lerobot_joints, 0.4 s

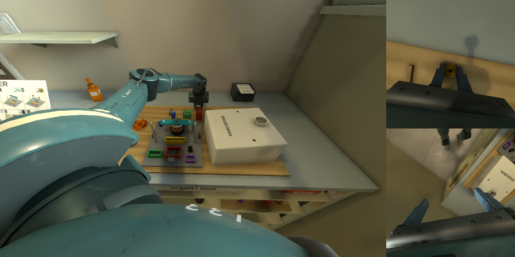R joints 153 27 -120 86 -37 100 -131, 391 -142 434, 0 0 -100, 0 100 0, 110. L joints 86 46 -106 49 -94 59 47, 625 489 29, 27 21 -94, 63 -78 1, 28. Torso joints 499. Base. Head 42 43. Camera 91 55 485, 54 49 -68, 67 -74 0
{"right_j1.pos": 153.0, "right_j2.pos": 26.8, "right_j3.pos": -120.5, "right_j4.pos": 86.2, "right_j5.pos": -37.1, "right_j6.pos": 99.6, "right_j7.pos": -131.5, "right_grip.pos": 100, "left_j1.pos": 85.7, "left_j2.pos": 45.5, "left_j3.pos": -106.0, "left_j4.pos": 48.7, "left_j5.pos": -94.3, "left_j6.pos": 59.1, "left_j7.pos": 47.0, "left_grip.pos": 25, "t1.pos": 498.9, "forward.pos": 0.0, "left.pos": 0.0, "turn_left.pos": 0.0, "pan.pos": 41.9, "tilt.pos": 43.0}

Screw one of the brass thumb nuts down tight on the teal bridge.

{"right_j1.pos": 153.0, "right_j2.pos": 26.8, "right_j3.pos": -120.4, "right_j4.pos": 86.3, "right_j5.pos": -37.1, "right_j6.pos": 99.6, "right_j7.pos": -131.5, "right_grip.pos": 100, "left_j1.pos": 90.5, "left_j2.pos": 47.5, "left_j3.pos": -106.4, "left_j4.pos": 53.5, "left_j5.pos": -96.0, "left_j6.pos": 64.3, "left_j7.pos": 52.9, "left_grip.pos": 20, "t1.pos": 498.9, "forward.pos": 0.0, "left.pos": 0.0, "turn_left.pos": 0.0, "pan.pos": 41.8, "tilt.pos": 42.9}
